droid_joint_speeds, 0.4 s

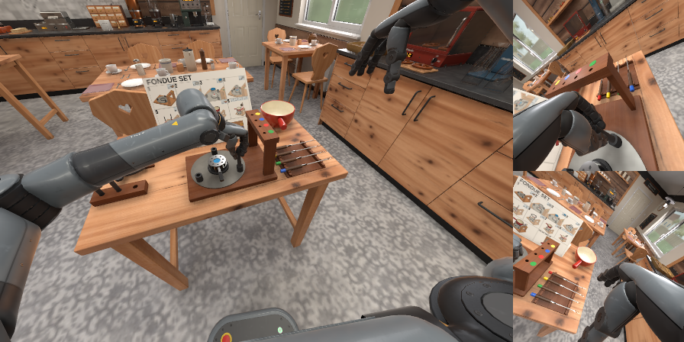R joints 53 89 -8 115 89 -97 40, 512 -325 1160, 0 0 -100, 100 0 0, 96, tips 17 -13 122, 29 106 123, 6 107 125, -18 107 121. L joints 68 49 -58 108 69 -63 25, 590 -9 909, 0 0 -100, -66 75 0, 6, tips 16 -35 124, 25 -58 124, 6 -57 125, -14 -43 56. Torso joints 530. Base. Camera 131 -11 1287, 70 -9 -71, -13 -99 0

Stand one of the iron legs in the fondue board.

[0.00, 0.00, 0.00, 0.00, 0.00, 0.00, 0.00, 0.00, 0.000, 0.000, 0.000, 0.000, 0.000, 0.000, 0.000, 0.000, 0.000, 0.000, 0.000, 0.000, 0.00, 0.00, 0.00, 0.00, 0.00, 0.00, 0.00, 0.87, -0.001, 0.012, 0.001, 0.000, -0.011, 0.001, 0.000, -0.014, 0.001, 0.000, 0.000, 0.000, 0.000, 0.000, 0.000, 0.000]
